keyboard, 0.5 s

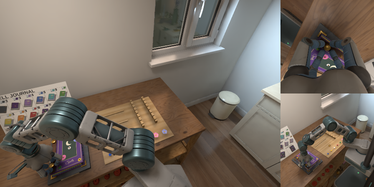R -455 713 227, 0 100 0, -29 0 96, 29, tips 0 -24 157, 24 0 157, 0 24 157, -24 0 157. Base. Camera 794, 0 69 73, 100 0 0

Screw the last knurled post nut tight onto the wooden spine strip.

> d13 r25 w7 q8 z5 thumb 0 -3 1 index 3 0 1 middle 0 2 0 ring -3 0 0
